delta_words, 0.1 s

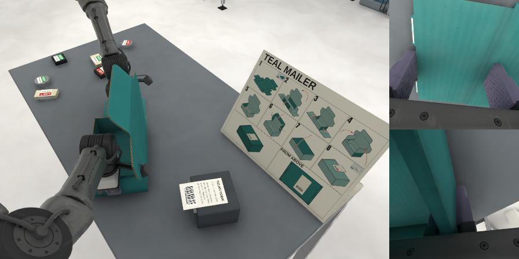R -227 720 446, 0 100 0, 12 0 -99, 9. L -259 736 804, 0 100 0, 12 0 -99, 89. Base. Camera 751, 0 73 68, 100 0 0

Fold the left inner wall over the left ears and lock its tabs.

R left 1 down 1 near 1 tipaway 0 close 9 L up 2 near 5 tipaway 10 tipleft 1 close 5 B500500500
